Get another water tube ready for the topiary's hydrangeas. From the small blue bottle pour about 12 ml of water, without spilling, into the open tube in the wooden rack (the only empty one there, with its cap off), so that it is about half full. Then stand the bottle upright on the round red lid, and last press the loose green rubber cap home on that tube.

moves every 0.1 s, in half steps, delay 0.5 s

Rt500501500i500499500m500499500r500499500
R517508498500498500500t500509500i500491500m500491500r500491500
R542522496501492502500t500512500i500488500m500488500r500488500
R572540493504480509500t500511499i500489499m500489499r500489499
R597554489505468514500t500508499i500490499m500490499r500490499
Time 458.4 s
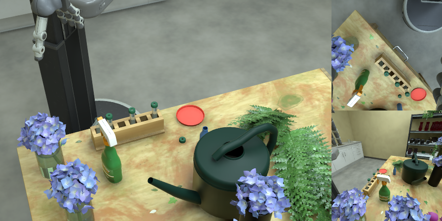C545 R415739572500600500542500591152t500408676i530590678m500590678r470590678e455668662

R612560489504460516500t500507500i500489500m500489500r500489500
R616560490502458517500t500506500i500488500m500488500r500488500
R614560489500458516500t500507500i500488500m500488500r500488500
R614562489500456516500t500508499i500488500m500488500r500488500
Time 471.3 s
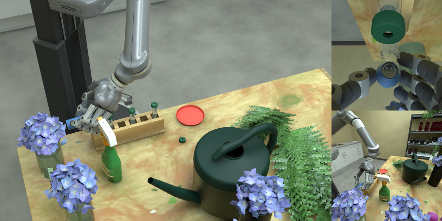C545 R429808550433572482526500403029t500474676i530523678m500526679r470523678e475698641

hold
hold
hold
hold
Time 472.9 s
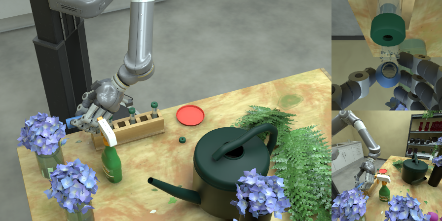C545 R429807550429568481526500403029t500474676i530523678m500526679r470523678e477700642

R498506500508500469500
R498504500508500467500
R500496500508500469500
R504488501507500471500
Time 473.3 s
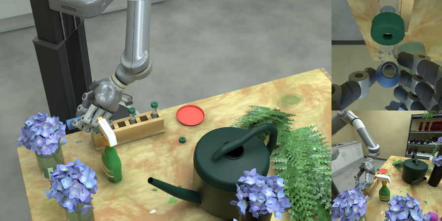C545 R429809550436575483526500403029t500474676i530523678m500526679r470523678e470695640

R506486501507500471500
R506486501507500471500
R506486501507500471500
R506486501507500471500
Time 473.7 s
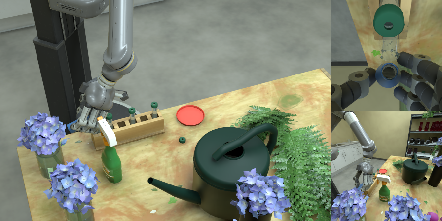C545 R429810550452587487526500403029t500474676i530523678m500526679r470523678e460689637

R506488501506500475500
R504492501505500481500
R502496500
R502498500501500496500
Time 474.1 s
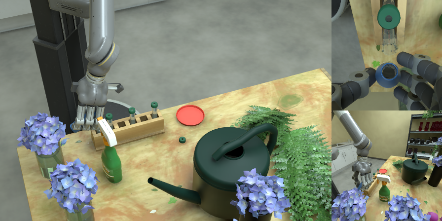C545 R431808551475597493526500404029t500474676i530523678m500526679r470523678e443682635

hold
hold
hold
hold
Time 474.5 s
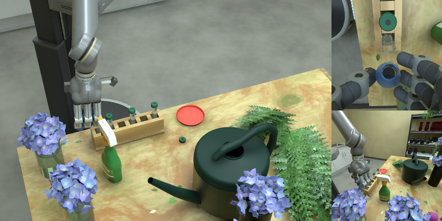C545 R433806551490599497527500404029t500474676i530523678m500526679r470523678e436680634

hold
hold
hold
hold
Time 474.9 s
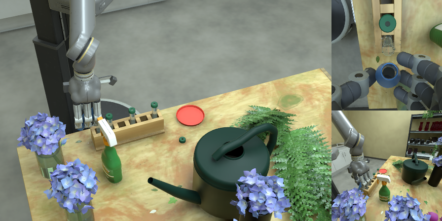C545 R433806551492600497527500404029t500474676i530523678m500526679r470523678e435680634

R498470501501502494500
R500438502504502484500
R505410505507502473500
R516396508510504461500
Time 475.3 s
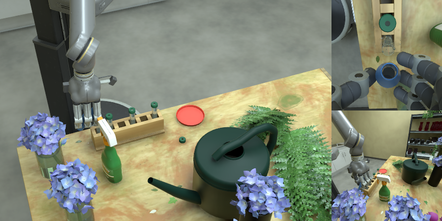C545 R433806551492600497527500404029t500474676i530523678m500526679r470523678e435680634

R533396515511506455500
R550408521512506451500
R573424530512508453500
R590440537511508457500
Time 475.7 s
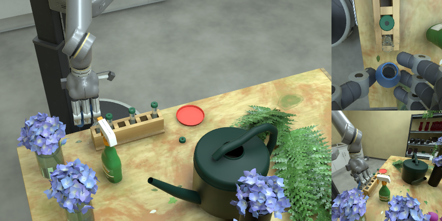C545 R433799551497600499526500403029t500474676i530523678m500526679r470523678e432678636

R602458544507508463500
R610474546505508470500
R614490547505508481500
R616504547503508488500
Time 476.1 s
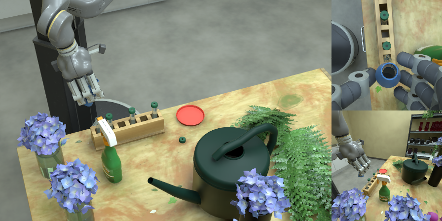C545 R442775556532594506521499402029t500474676i530523678m500526679r470523678e419671643

R616516547502506492500
R612528546501506496500
R609542544e526502502
R603556540499502498500
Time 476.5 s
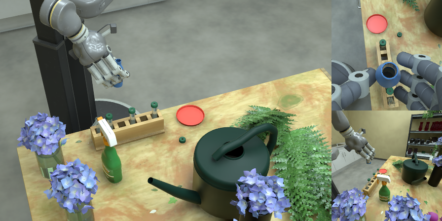C545 R463767564553584508516499401029t500474676i530523678m500526679r470523678e420667648

R592572535
R582584533
R567598527
R555608520500502500500
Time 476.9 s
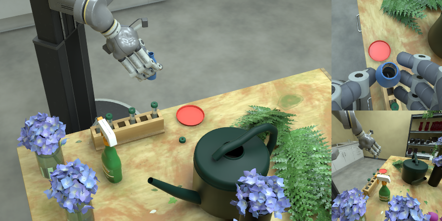C545 R492772576559581506510500401029t500474676i530523678m500526679r470523678e428665652

R538616514
R524614510
R511596505
R504572501
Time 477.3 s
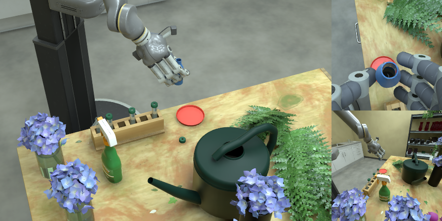C545 R510786583559580506510500400029t500474676i530523678m500526679r470523678e433669648

R500538500
hold
R498500501
hold
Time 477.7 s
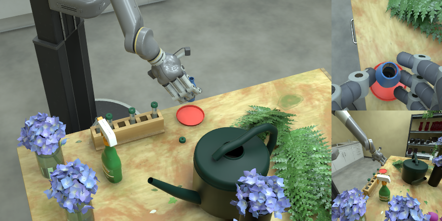C545 R519813587559580506509501400029t500474676i530523678m500526679r470523678e440684633

hold
hold
R500512500
R502524499
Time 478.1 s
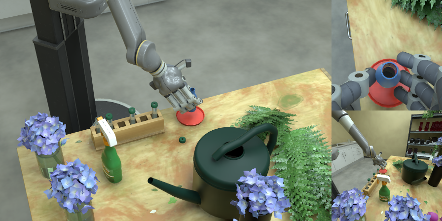C545 R520820587559580506509500400029t500474676i530523678m500526679r470523678e440687630

R500528498500500498500
R500528500
R500522500499500498500
R500516500
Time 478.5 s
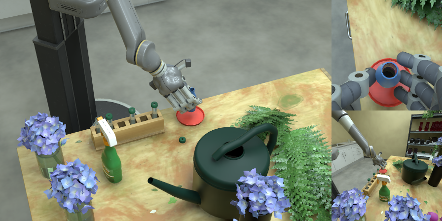C545 R520820587559580505509500400029t500474676i530523678m500526679r470523678e439687630

hold
hold
Rt500503499i500499500r500499500
hold
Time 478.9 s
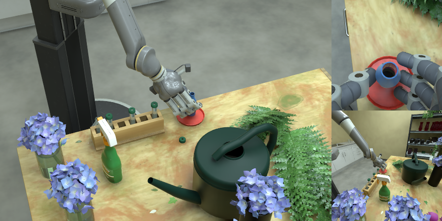C545 R520826587560580506509500400029t500474676i530523678m500526679r470523678e439691626

R500502500m500497499
Rt500501500i500501500m500499500r500501500
Rt500499500m500501500
Rt500497500i500503500m500502500r500503500
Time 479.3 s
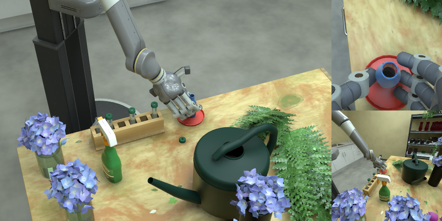C545 R520828587561579505509500400029t500474676i530523678m500526679r470523678e438693624

Rt500496500i500504500m500503500r500504500
Rt500495500i500505500m500504500r500505500
Rt500489500i500511500m500509500r500511500
hold
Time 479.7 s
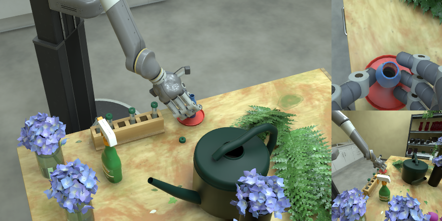C545 R520828587561579505509500400029t500474676i530523678m500526679r470523678e438693624

Rm500505499
Ri500503500r500503500
R500496500
R498482501
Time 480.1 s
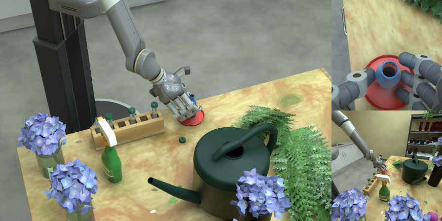C545 R520828587561579505509500400036t500470676i530527678m500530679r470527678e438693624

R494464500
R490442500500500502500
R490428500500498508500
R492422500500498518500
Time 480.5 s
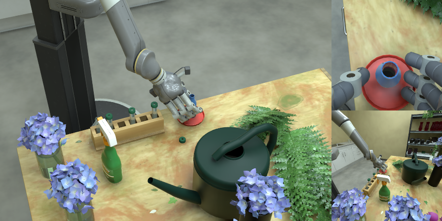C545 R520828587561579505509500400052t500461676i530536678m500537678r470536678e438693624

R498424501500500527500
R502434500499500531500
R502446499496500532500
R504460499497500528500
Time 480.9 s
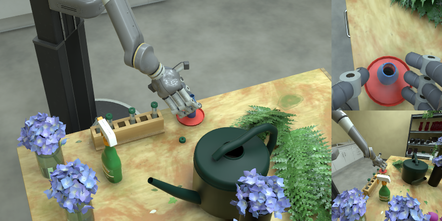C545 R519821586560580505509500400053t500461676i530536678m500537678r470536678e438687629

R504472499499500522500
R502486499499500514500
hold
R500500500
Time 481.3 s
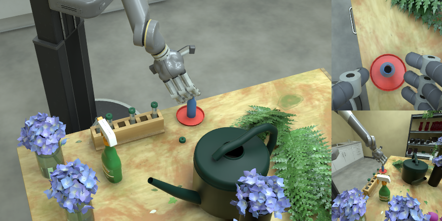C545 R517803587543590504509500400053t500461676i530536678m500537678r470536678e450674648

hold
Ri500501500r500501500
Rt500493503i500514503m500507503r500514503
Rt500475505i500541502m500525504r500541502
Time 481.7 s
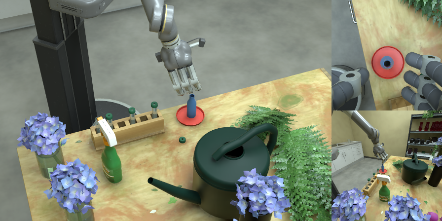C545 R517798586531595503509500400053t500461676i530536678m500537678r470536678e455673652

Rt500458503i500564493m500537503r500564493
Rt500455497i500571477m500544497r500571477
Rt500470496i500545479r500545479
Rt500484496i500522485r500522485
